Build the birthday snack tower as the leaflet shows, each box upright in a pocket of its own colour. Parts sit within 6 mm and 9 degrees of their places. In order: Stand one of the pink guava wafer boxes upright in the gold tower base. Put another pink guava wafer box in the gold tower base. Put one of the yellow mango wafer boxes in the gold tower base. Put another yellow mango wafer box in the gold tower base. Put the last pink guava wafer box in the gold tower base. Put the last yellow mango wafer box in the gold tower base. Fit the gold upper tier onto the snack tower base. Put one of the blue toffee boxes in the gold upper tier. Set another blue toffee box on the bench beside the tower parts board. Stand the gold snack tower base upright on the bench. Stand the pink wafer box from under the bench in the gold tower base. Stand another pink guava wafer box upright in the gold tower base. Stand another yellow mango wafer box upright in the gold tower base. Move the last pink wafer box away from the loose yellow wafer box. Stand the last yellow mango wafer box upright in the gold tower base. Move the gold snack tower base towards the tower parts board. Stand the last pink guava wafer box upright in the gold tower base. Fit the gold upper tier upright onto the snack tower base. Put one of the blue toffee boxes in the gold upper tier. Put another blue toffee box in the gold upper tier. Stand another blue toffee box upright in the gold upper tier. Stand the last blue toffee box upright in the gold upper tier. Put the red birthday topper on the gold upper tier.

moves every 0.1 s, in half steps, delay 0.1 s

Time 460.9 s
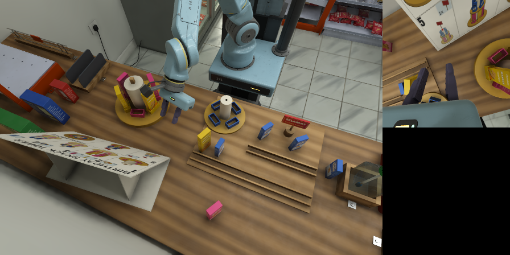C561 R467647339464580452420500560036e502567434

R555496412495512503500
R557500413495514503500
R561502412496516502500
R560506414497516504500
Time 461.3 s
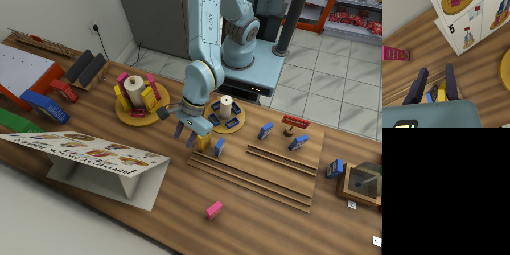C561 R479646320458578454426500567036e505571417

R561508416496516504500
R563510415496516504500e531546418
R564510417496516502500
R558514420498512501500
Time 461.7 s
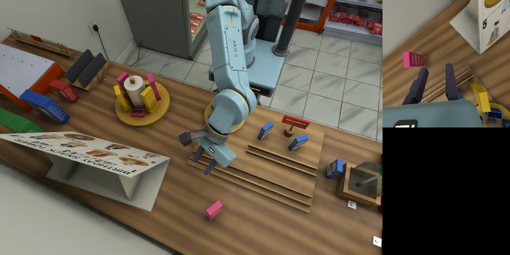C561 R493648301451576458434499575036e512580399

R555514426499508503500
R542512441
R531508458498502501500
R517502476
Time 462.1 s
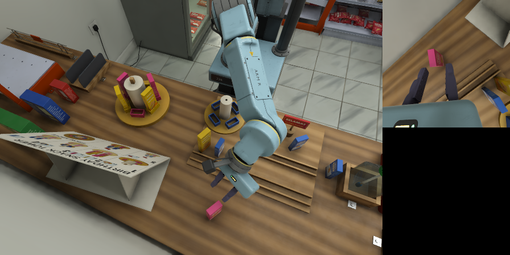C561 R504651285447575461440499580036e519591384

R509502487
hold
hold
R500498500
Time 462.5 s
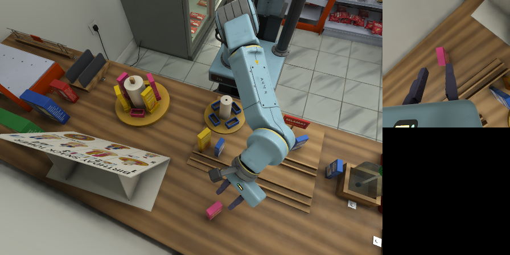C561 R507651282447575461440500580036e521594381

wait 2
R496508497
R492518493
R486530489
R484536486
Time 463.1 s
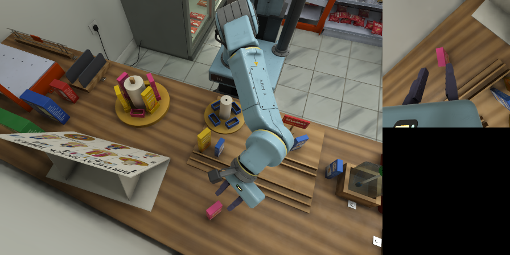C561 R506653281447575460440500580036e521595380

R483538484
R485536483
R488528486
R492520488
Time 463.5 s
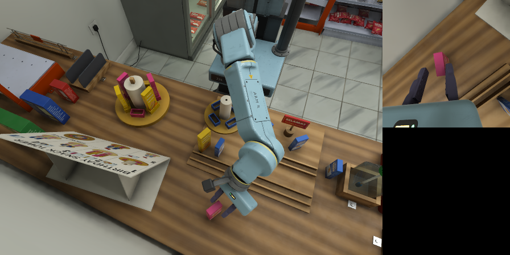C561 R503661278447575461440500580036e520601376

R496510493
R498504496
hold
R500502500500500500464
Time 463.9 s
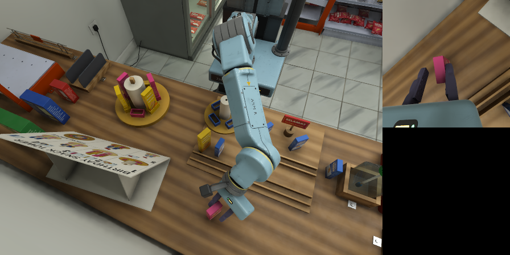C561 R502663276447575460440500580036e519603375

R500500500
hold
hold
hold
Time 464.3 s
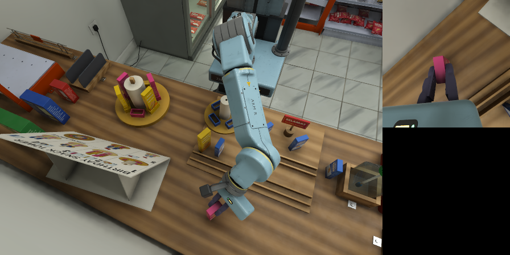C561 R502664276447575460440500580017e519603375

hold
hold
hold
R500488500
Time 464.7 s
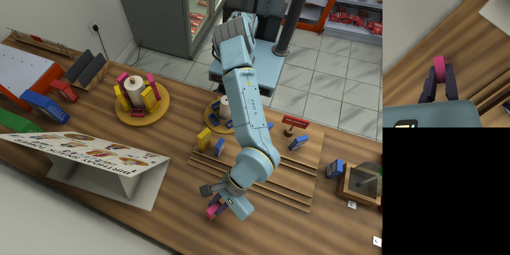C561 R502664276447575460440500580016e519603375

R500474500
R499462503
R494456510
R482456527500504500500
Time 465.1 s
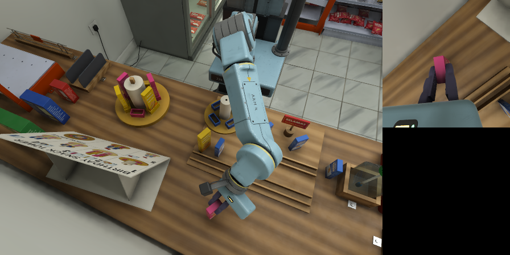C561 R501658276447575460440500580016e519602376

R471464546502506499500
R458466563503510501500e475452548
R449466577504516500500e476448554
R444470581505520502500e484450553
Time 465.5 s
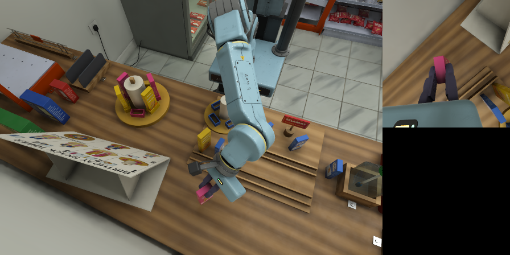C561 R494649288444575464445499583016e516593383

R443474582505522502500e487456551
R438478582506522499500
R436480583506522499500
R437484580506522499500
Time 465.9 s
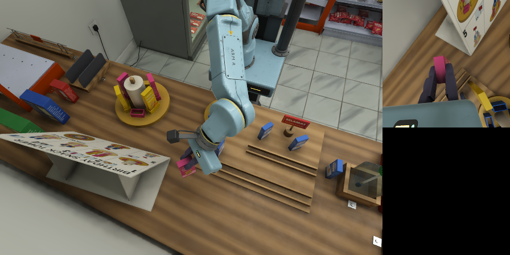C561 R481644305440576476459495591016e513583395

R435488581506522499500
R433492580506522499500
R431494581504522500500
R433498580504522500500
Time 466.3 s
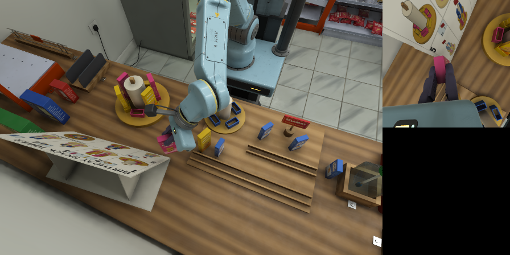C561 R467641323437577490474492596016e510577404

R433500580506522499500e478488533
R434504578505520497500
R434508578505520497500
R432510579505522497500
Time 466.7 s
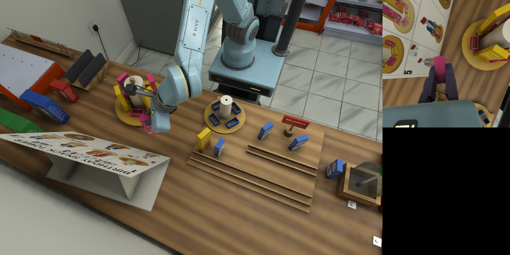C561 R452642341437578502489488599016e506574412

R435512575505522497500
R436512574505520497500
R435516577504516498500
R445520565502510499500
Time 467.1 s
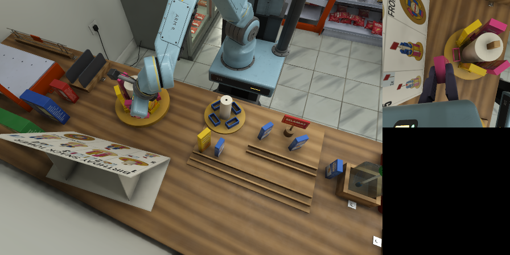C561 R437645357440579515504485599016e502573417

R458520550502506499500
R474522529e481504512
R487524515
R496518504
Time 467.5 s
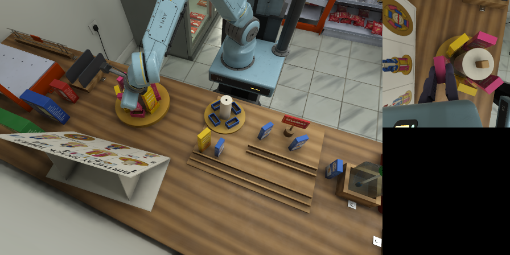C561 R429649367441579518508484598016e498573420

R500510500
hold
hold
hold
R501508497
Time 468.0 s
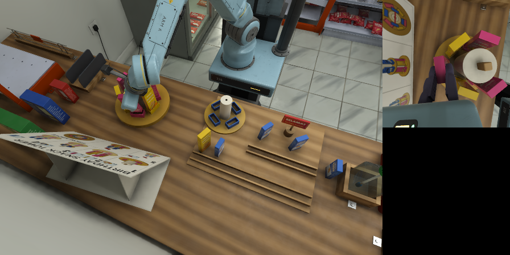C561 R429651367441579518508484598016e497574420

R501512497500502500500
R499512498
R497506499
R496504497
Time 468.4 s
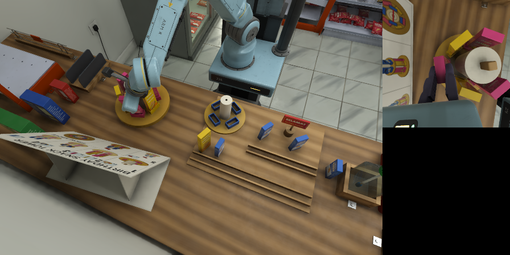C561 R429654367441579519509484598016e497575419

R496504497498500501500
R500506504493500504500
R505508511486500507500
R509514513483500511500
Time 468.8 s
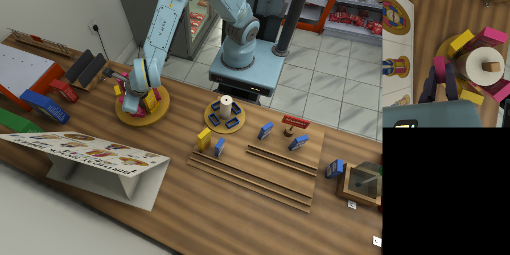C561 R429655367440579516509487599016e496575419

R512520514483500511500
R510518511488500508500
R506514508491500504500
R502510504496500502500
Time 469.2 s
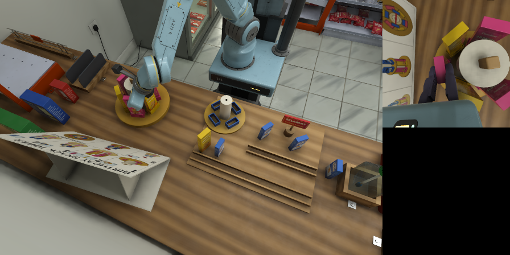C561 R431658370435576508510498600016e500572422

R501504502
hold
hold
R500502500500500500510
R500502500500500500507
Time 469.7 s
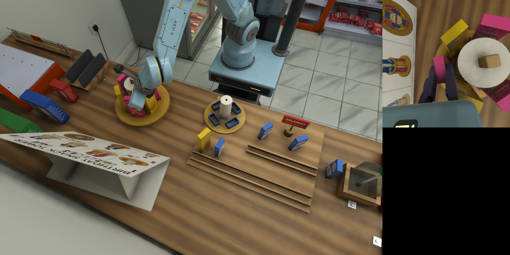C561 R431659370434575506510500600016e500571422

hold
hold
hold
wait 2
R505488502
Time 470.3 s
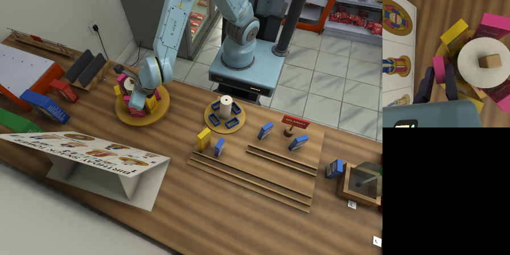C561 R431659370434575506510500600023e500572422

R513476503
R522464500
R530460497
R543466488500494500500
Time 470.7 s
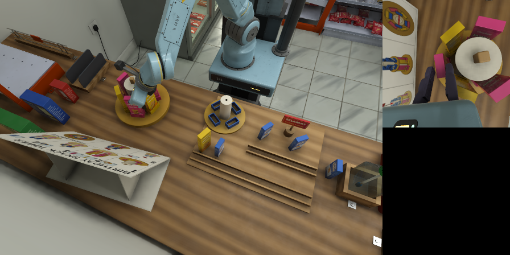C561 R434655370434575506510500600023e503569424

R556480477502488499513
R569490468501480497500
R575492463499470498500
R578496464499466498500e526486516
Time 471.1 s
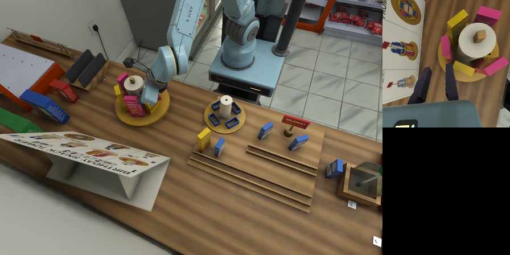C561 R446649366435576501501500600035e511566426

R581498460501464497500e523488515
R576500460501466497500e522492509
R579500456501464497500e521494507
R579502456501464497500e518494505
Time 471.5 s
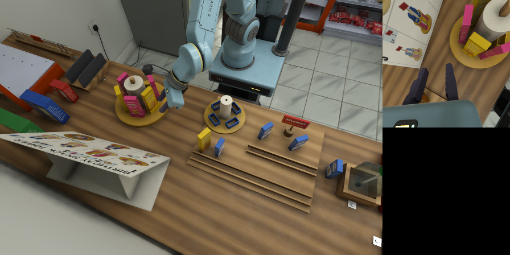C561 R463649357438576484474500597036e516563429

R577500457499466498500
R581502460499466498500
R583502461501466497500
R582502464502468499500
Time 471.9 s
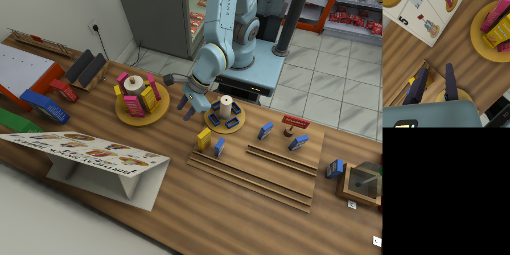C561 R480649348445577468450500587036e520562430

R576502469502472499500
R564502475499480498500
R545500482499490498500
R526500489
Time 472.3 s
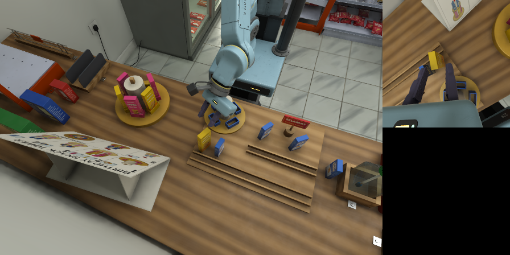C561 R497649341453578458433500575036e523562429

R514500493
hold
hold
hold
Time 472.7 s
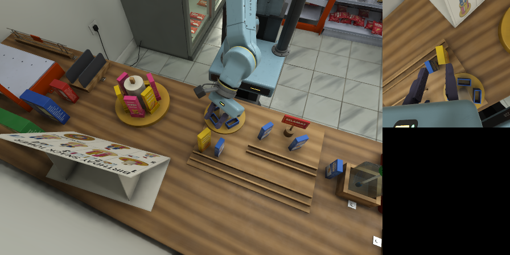C561 R500649339454578458432500574036e524562428

R498510496
R495520489
R488530486
R485536483e473518469
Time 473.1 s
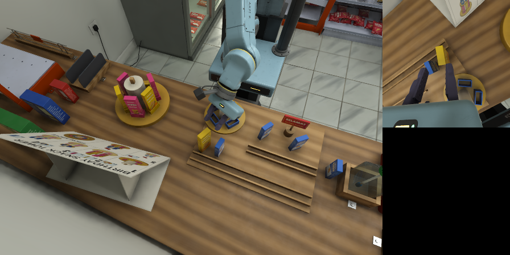C561 R500651338454578458432500574036e523563426

R484538481500502500500
R484536481
R490528485
R495518489
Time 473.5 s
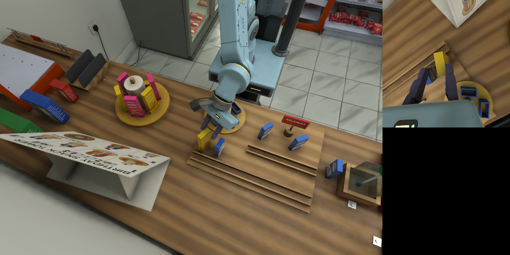C561 R497659334454578458433500574036e518567419

R499510494
R500504496
hold
hold
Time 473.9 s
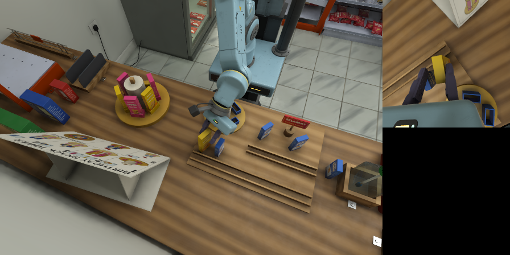C561 R496662333454578458433500574036e517568416

R500500500500500500464
hold
hold
hold
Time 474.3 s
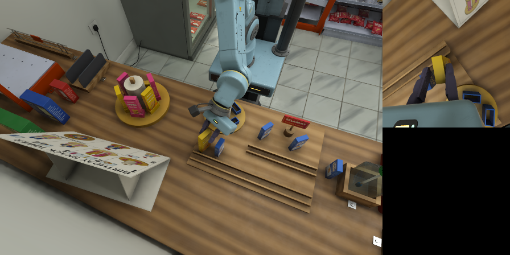C561 R496662333454578458433500574025e517568416

hold
hold
hold
hold
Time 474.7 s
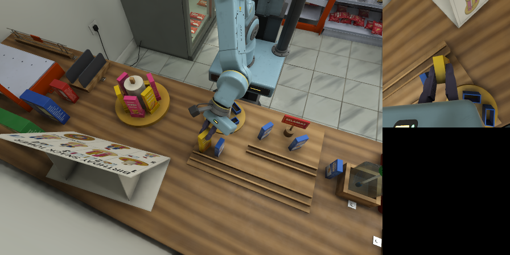C561 R496662333454578458433500574016e517568416

R500486500
R498470501
R498456505
R493448513
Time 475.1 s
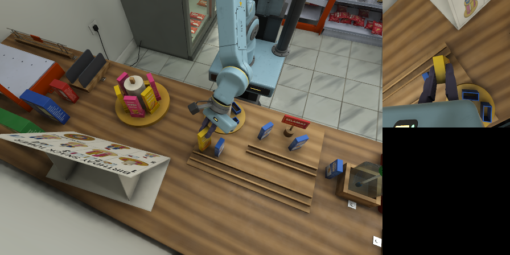C561 R496658333454578458433500574016e517567418

R480442532498506501500
R467442554496512502500
R459448570496520502500
R453454577495526503500
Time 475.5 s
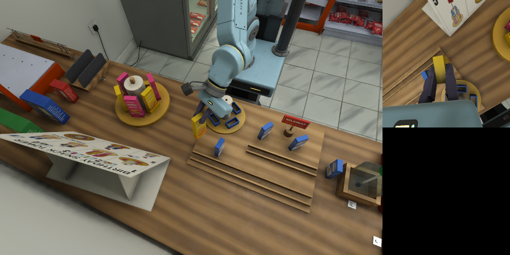C561 R490645341451577459438501578016e522562429

R451458578493530504500
R451462580493530504500
R449466581492530506500
R449468581493530508500
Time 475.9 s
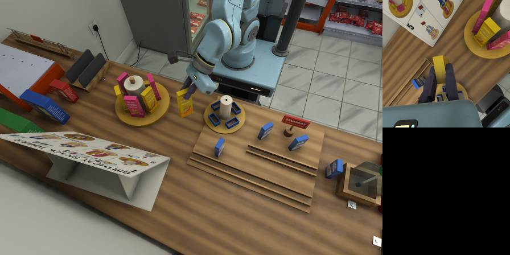C561 R480636359441574467456505590016e530558442

R449470581495530507500
R445470583493530508500
R442472585493528508500
R441476587495526507500
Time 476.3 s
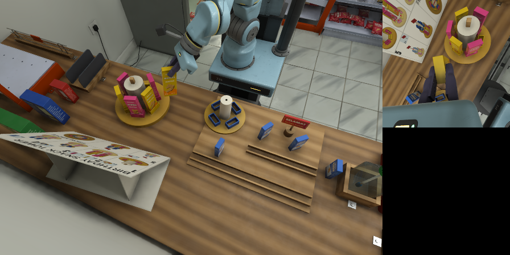C561 R468630377430568478477508597016e538556451

R439480584495524507500
R436482583495524507500
R429490582496524504500
R427498574495522503500
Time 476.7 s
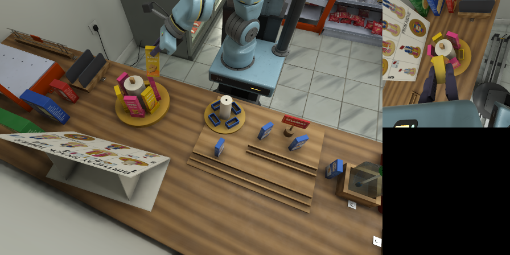C561 R454626395424564488494512599016e542556456

R431514559496518500500
R439532539496514497500
R452558515497508490500
R467578501497504486500
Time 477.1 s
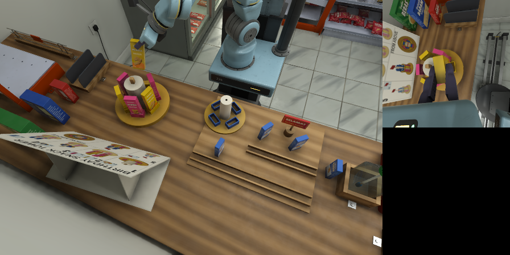C561 R440630407424565496507514599016e536556453

R481584494497502486500
R492576493499500489500
R497560495
R498540496499498498500e469506491
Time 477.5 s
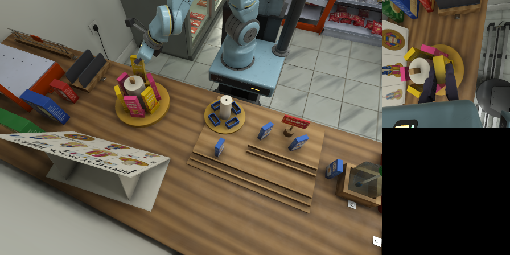C561 R436648406431572496510515598016e523558447

R502522499
R501512502
R502506499
R500502500
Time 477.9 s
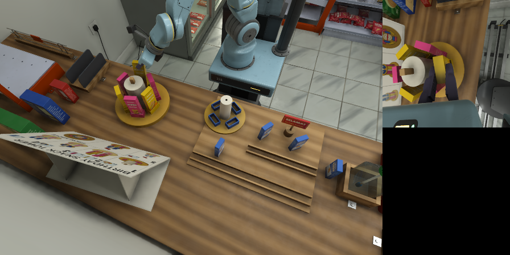C561 R436652405431572495509515598016e518559445

hold
hold
R501504497
R501510497
R502510499
